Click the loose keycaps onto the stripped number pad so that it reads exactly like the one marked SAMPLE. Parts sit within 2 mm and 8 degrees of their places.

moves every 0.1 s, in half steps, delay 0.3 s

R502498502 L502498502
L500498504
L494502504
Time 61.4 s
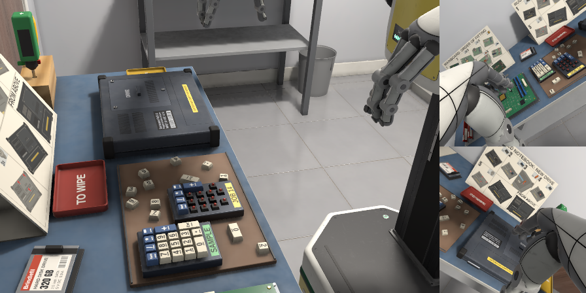C533 R513580497500600500403500477104t509490633i525612635m507613635r489613631e524537589 L566570384500600500597500522103t509510633i525388635m506387635r489387631e657575373

L484506505502500502500e486502499
L470510506504502502500e476506496
L459516509506502502500e464512497
L447520514508504501500e458508497
L435522521508504503500e454510497
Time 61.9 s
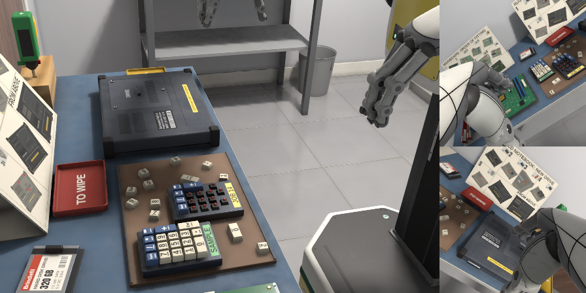C533 R514580497500600500403500477104t509490633i525612635m507613635r489613631e524537589 L565570384500600501597500522103t509510633i525388635m506387635r489387631e656575373

L430526525506504504500e448510498
R502500504e500502500 L422528532504506502500e438506502
Re498496500 L416526536504506502500e432500503
L413524542502506504500e428496505
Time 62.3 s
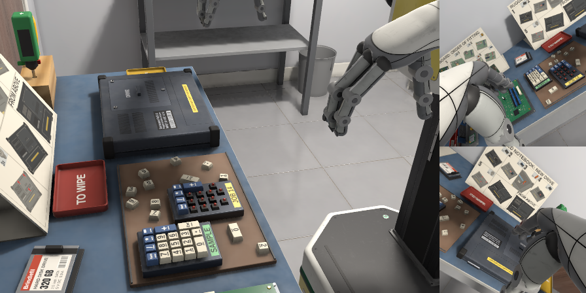C533 R513580497500600500403500477104t509490633i525612635m507613635r489613631e524537589 L553575387499600507598499520103t509510633i525388635m506387635r489387631e648576372

L415528546500506502500e428496507
L419522546498506502500e432484509
Re500502498 L425518545496506502500e439478510
Re500502498 L433514543494506502500e443476512
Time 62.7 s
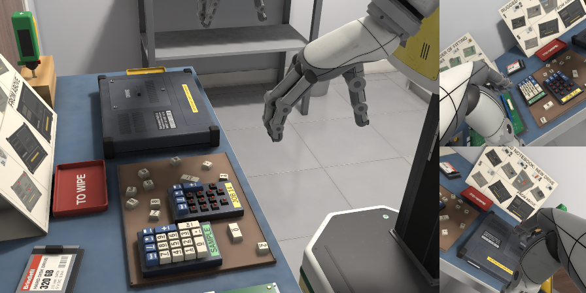C533 R514581497500600500403500477104t509490633i525612635m507613635r489613631e524537589 L535581394500600510599498516103t509510633i525388635m506387635r489387631e634576372

L441512540492506505500e449476514
L448508534492504505500e455476513
L460506527492504503500e461476513
L469502522494504502500e471482510
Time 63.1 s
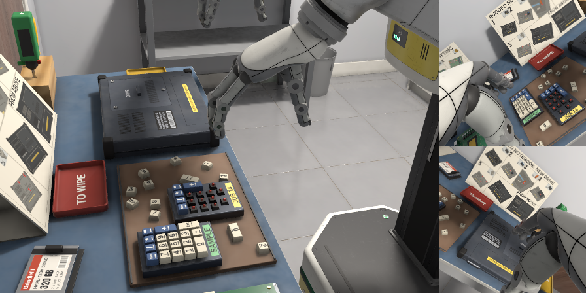C533 R513581497500600500403500477104t509490633i525612635m507613635r489613631e524537589 L518586402502600507599498511103t509510633i525388635m506387635r489387631e620571374

L479502518496502502500e478490508
L489500511496500502500e486492505
hold
hold
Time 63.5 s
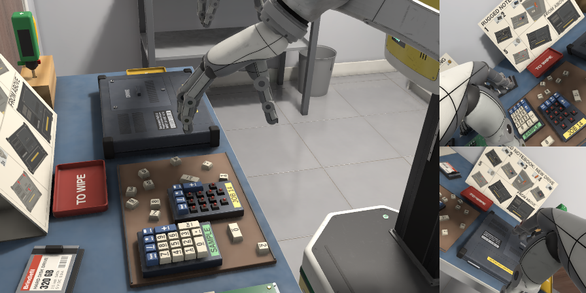C533 R513581497500600500403500477104t509490633i525612635m507613635r489613631e525537589 L508588408501600502600499508103t509510633i525388635m506387635r489387631e612565377

hold
hold
hold
L502496506
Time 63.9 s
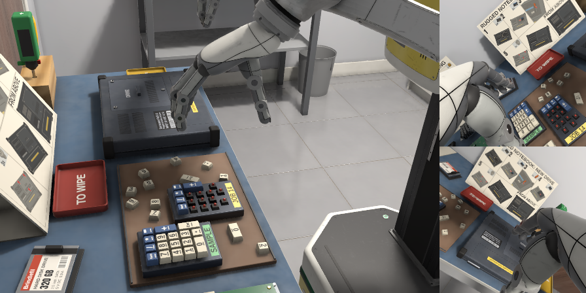C533 R514581497500600500403500477104t509490633i525612635m507613635r489613631e524537589 L506588409500600500600500508103t509510633i525388635m506387635r489387631e611564377

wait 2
L502496504
Li499500500m500503500
Li497500500m499521497r499514501
Li494500500m499551481r499542493
Li493500500m500558455r500565465
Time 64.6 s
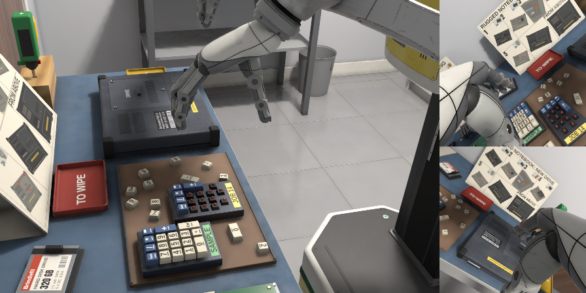C533 R514581497500600500403500477104t509490633i525612635m507613635r489613631e524537589 L506588409500600500600500508103t509510633i525388635m506387635r489387631e611564377

Lm501539452r501551445
Lm501514467r502525454
hold
Lm500501496r501501493
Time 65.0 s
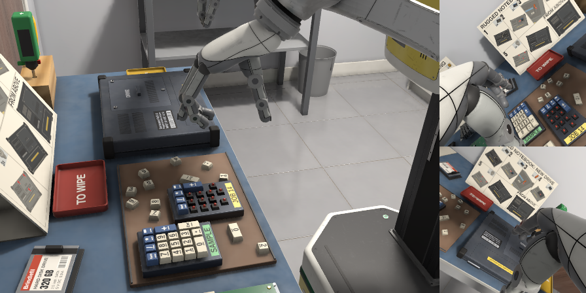C533 R514581497500600500403500477104t509490633i525612635m507613635r489613631e524537589 L506588409500600500600500508080t509510633i519388634m505439614r487433621e611564377

Lt500497501i499501500r500499495
R501498510 L495504508500498500500t501494501i499504501
R497498518 L485512517500496500500t501491500i499507500
R494498528 L474520530500492500500t502490500i500508500
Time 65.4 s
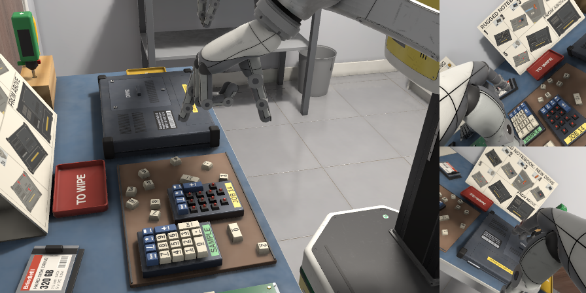C533 R514581497500600500403500477104t509490633i525612635m507613635r489613631e524537589 L506588409500600500600500508073t509510633i517389635m506453581r489458575e611564377

R493498539 L467530538500488500500t501490500i500507499
R493500543 L463534543500484500500t502490498i501507499
R493500545 L461536543500484500500t502490495i500509496
R493498543 L463536541498486502500t502490491i500510492
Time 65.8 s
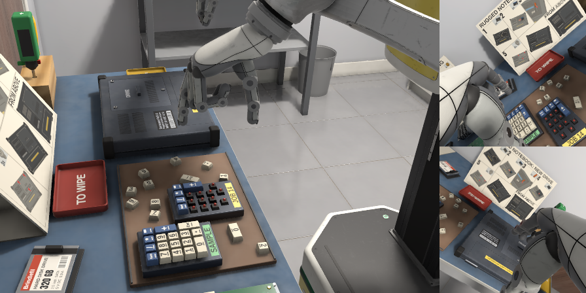C533 R513580501500600500403500477104t509490633i525612635m507613635r489613631e525537593 L503591412500600500599500511058t510500634i516399636m506453581r489456572e606566379

R493498543 L463536543498486502500t503490490i500510490
R493498543 L465536541500486500500t502490493i500509492
R491498545 L465534541500486500500t502491497i501509496
R491498545 L465536539498484502500t501493499i501510498
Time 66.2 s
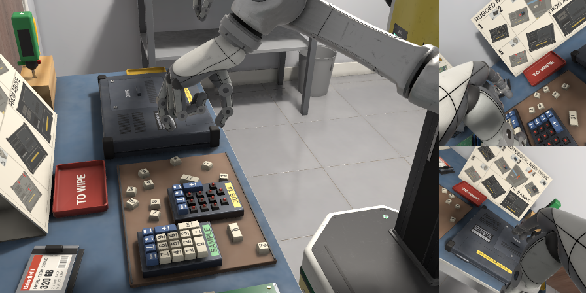C533 R511581509500600500403500477104t509490633i525612635m507613635r489613631e526538602 L494599421500600501597500522038t513487629i516411631m506453581r489456572e595571384

R493498543 L467536538498484502500i501505500
R493498543 L468536536500486500500i500505500
R493500543 L468534534500486500500t500497500i500503500
R493500543 L470536532498486502500t499503500i500504499e462520537
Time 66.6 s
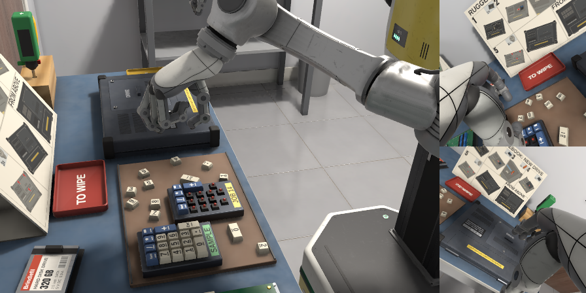C533 R508581518500600500403500477104t509490633i525612635m507613635r489613631e528539611 L486607429500600501594500533021t515476622i517423624m506453581r489456572e585577391

R493498541 L472536530498486502500t500497499i501508498m500500498r500500498e464518537
R493498541 L474534528500486502500t500498500i500501500m500499500r500500499
R493498541 L476534528500486500500t500497500i500501500
R493498543 L478536528500486500500i499496501r500500501
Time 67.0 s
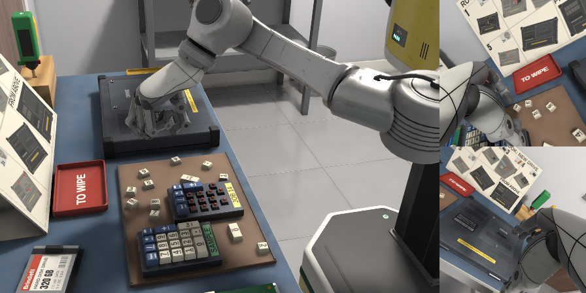C533 R506581528500600500403500477104t509490633i525612635m507613635r489613631e531540620 L479615437500600500590499543016t516473622i518427623m506453580r489456572e576582399

R493498541 L480536523498486502500t500499500i500499500
R494498534 L487530517498486502500
R496498526 L493522511500490502500
R499498514 L496512504500494500500
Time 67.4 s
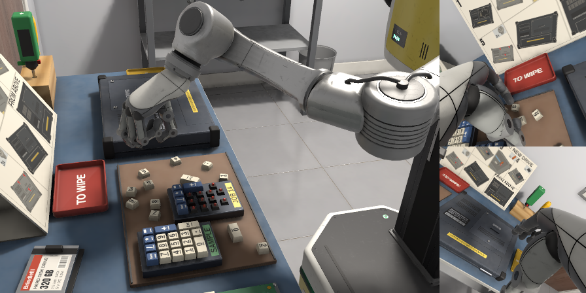C533 R504581536500600500403500477104t509490633i525612635m507613635r489613631e536541629 L473624442501600501585499553014t516472622i518429623m506453580r489456571e569586406

R502498504
L502498500
hold
hold
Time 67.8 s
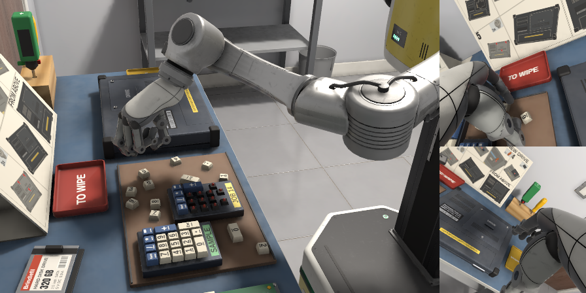C533 R503581542500600500403500477104t509490633i525612635m507613635r489613631e539542634 L470629445500600500581500559014t516471622i518428623m506453580r489456571e566589411

hold
hold
R504496500 L504498496
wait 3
L502500500
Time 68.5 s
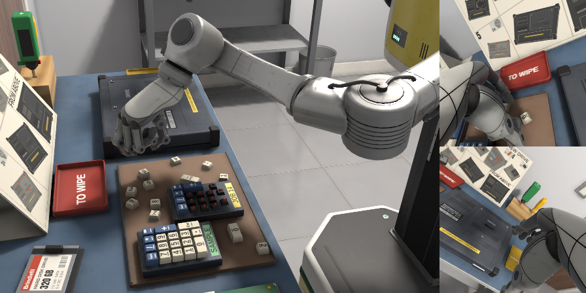C533 R503580542500600500403500477104t509490633i525612635m507613635r489613631e539542634 L470629445500600500580500559014t516471622i518428623m506453580r489456571e566589411

L502504500
L500508500500498500500
L500510498500496500500
L502510498
L502510500500498502500
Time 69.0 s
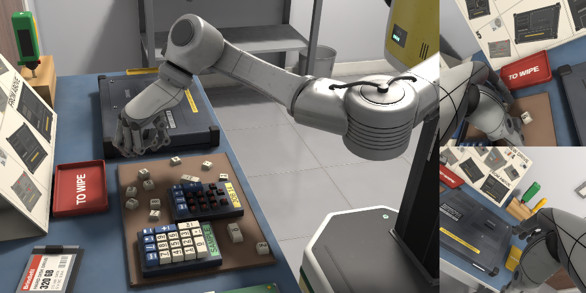C533 R503580542500600500403500477104t509490633i525612635m507613635r489613631e539542634 L470630445500600500580500559014t516471622i518428623m506453580r489456571e566590411

L502510500
L502510500500500500500
L502510500
L502508500
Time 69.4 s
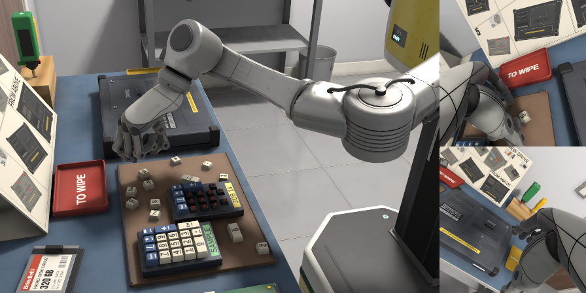C533 R503580542500600500403500477104t509490633i525612635m507613635r489613631e539542634 L470632445500600500579500561014t516471622i518428623m506453580r489456571e566591412

L502508500
L502508502
L502510502
L504510500e498500502
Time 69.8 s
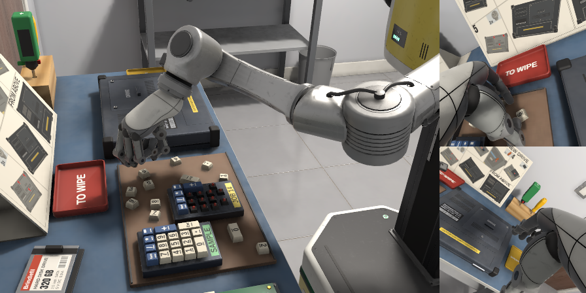C533 R503580542500600500403500477104t509490633i525612635m507613635r489613631e539542634 L470635444500600500579500561014t516471622i518428623m506453580r489456571e566593412

L504510498
L502508498
L502510500
L502510502
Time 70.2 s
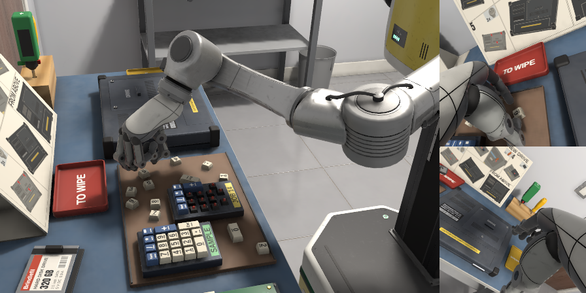C533 R503580542500600500403500477104t509490633i525612635m507613635r489613631e539542634 L470637445500600500579500561014t516471622i518428623m506453580r489456571e566593412

L502510500
L502510500
L502510500
L502508498
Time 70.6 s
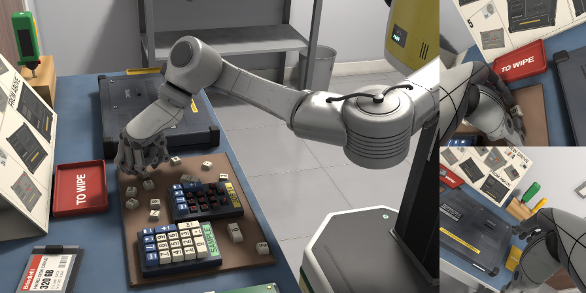C533 R503580542500600500403500477104t509490633i525612635m507613635r489613631e539542634 L470640445500600500579500561014t516471622i518428623m506453580r489456571e567594412

L502508498
L504512500i499499501
L502498500t500498500i500501500m500500499
Lt500495500i500504500m500500496r500500497
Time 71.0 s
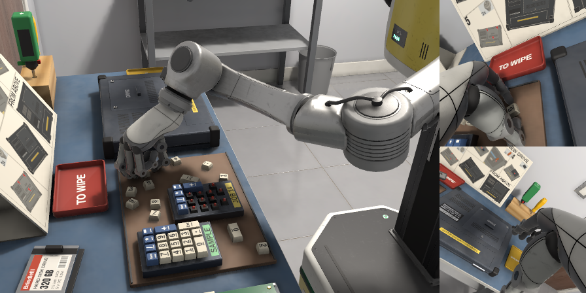C533 R503580542500600500403500477104t509490633i525612635m507613635r489613631e539542634 L470642445500600500579500561014t516471622i518429623m506453580r489456571e567596412

Lt500495499
Lt500495499i500504499m500500497r500500497
Lt500497499m500500497r500500497
Lt499499500m500500497r500500497
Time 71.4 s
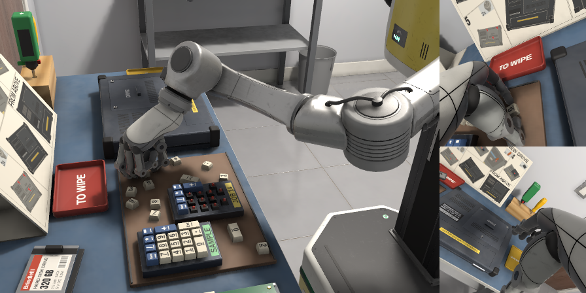C533 R503580542500600500403500477104t509490633i525612635m507613635r489613631e539542634 L470642445500600500579500561011t517469622i518430622m507452579r489456571e567596412

Lt499506502i499495502m500501504r500500504
Lt499506501i499495502m500501506
L504496500
L504496498t500497500i500501501m500499502
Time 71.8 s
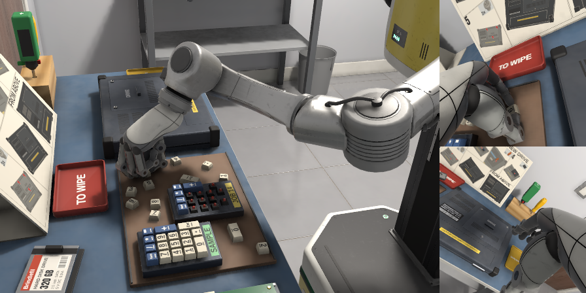C533 R503580542500600500403500477104t509490633i525612635m507613635r489613631e539542634 L470642445500600500579500561005t517465621i518433622m507452574r489456566e567596412

Li501504500
hold
Lt501495500i501505500
Li500504500
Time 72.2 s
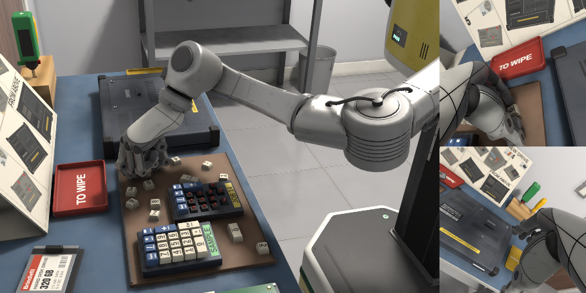C533 R503580543500600500403500477104t509490633i525612635m507613635r489613631e539542634 L470641445500600500579500561012t516470622i518429623m507454580r489456571e567596412

Lt501495500i500504500
Lt500499499i500501499
Lt500496499i500504498m500500498r500500498
Lt500495498i501506497m500500496r500500497
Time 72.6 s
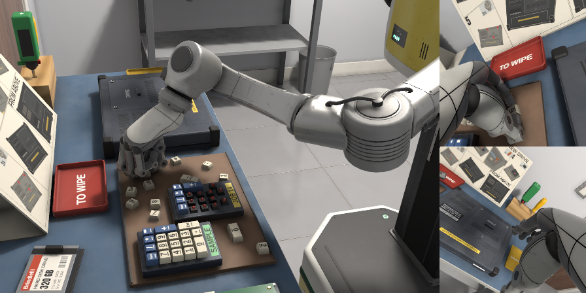C533 R503580542500600500403500477104t509490633i525612635m507613635r489613631e539542634 L470641444500600500579500561004t517464622i519434624m507453580r489456571e567596412

Lt500495498r500500497
Lt500494498i501506498m500500497r500500497
Lt500494498m500500497r500500497
Lt500494498m500500497r500500497
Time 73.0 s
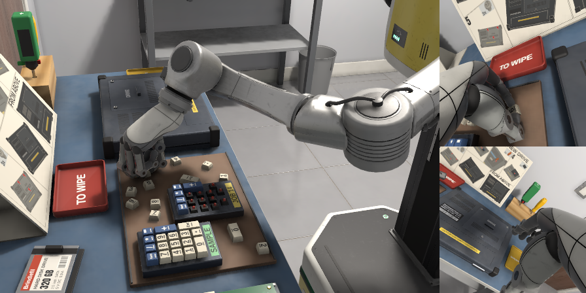C533 R503580542500600500403500477104t509490633i525612635m507613635r489613631e539542634 L470641444500600500579500561003t517463622i519435623m507453578r489456570e567596412

Lt500494498m500500497r500500497
Lt500494498m500500497r500499497
L502496500
L502488500t500494498m500500497r500499497
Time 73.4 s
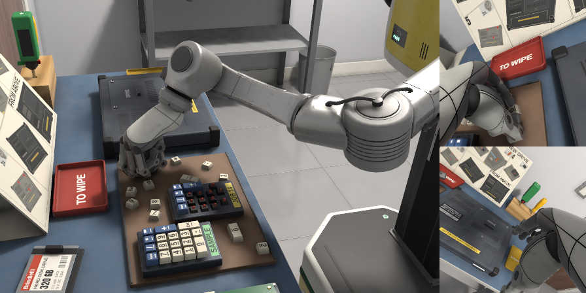C533 R503580542500600500403500477104t509490633i525612635m507613635r489613631e539542634 L470641444500600500579500561003t517463622i519435623m507453574r489456566e567596412

L504476500500502500500
L508462495500508500500
L513454491500522500500t500494498m500499498r500499499
L523462484500544500500
